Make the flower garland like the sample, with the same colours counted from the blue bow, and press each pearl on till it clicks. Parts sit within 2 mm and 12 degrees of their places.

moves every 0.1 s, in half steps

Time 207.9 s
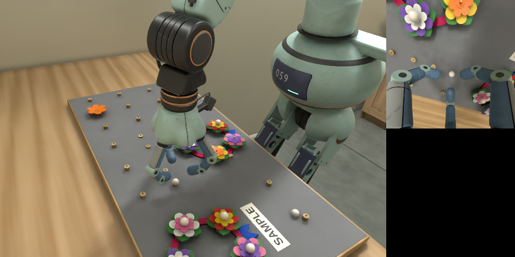C534 R498599355500600501538500407040t500472633i524514633m476514633e539477404

hold
hold
R500500500
R500502500t500508499i495497500m505497500
R500514500t500514499i490494500m510494500
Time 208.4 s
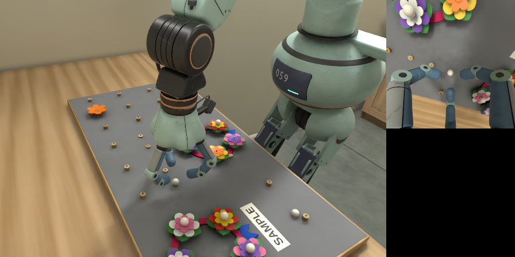C534 R498599354500600500538500407038t500473633i524513633m476513633e539477404

R500526502i490494500m510494500
R498528502t500509500i490494500m510494500
R500522500t500497500i498499499m502499499
R500514500t500499499i497498498m503498498
R500510500t500498500i499500500m501500500
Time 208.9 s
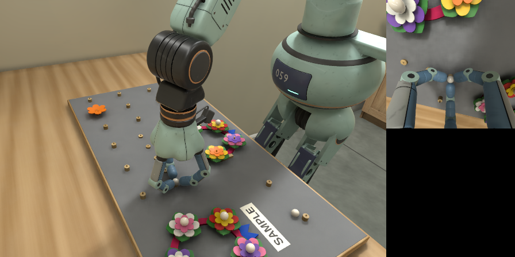C534 R498605354500600500538500407016t500483632i513507632m487507632e538481403

Rt500503499i496498499m504498499
hold
Rt500500501i499500500m500501500
Rt500501500i498499499m502499499
hold
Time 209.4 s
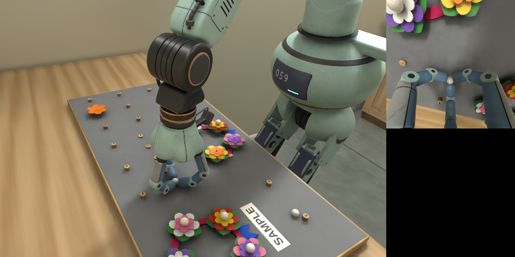C534 R498605354500600500538500407012t500485632i511506632m489507632e538482403

Rt500502499i497498498m503498498
hold
hold
R500494500
R502484502
